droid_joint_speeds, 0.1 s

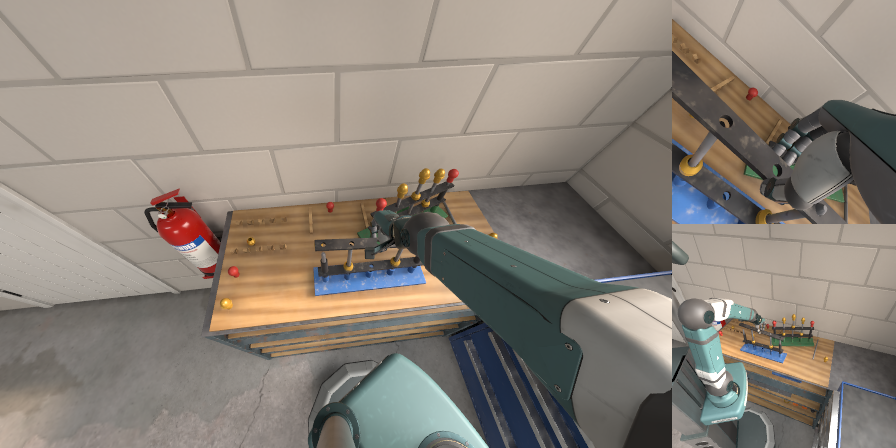R joints -62 0 127 14 3, 262 415 249, -2 3 -100, 50 87 1, 24, tips 14 25 124, 24 64 125, 6 64 126. Torso joints 651. Base. Head 53 54. Camera -16 232 763, 35 47 -81, 80 -60 0

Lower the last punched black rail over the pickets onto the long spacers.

[0.01, 0.04, 0.06, -0.10, -0.01, 0.90, 0.000, 0.000, 0.000, 0.000, 0.000, 0.000, 0.000, 0.000, 0.000, 0.000, 0.000, 0.000, 0.00, 0.00, 0.00]
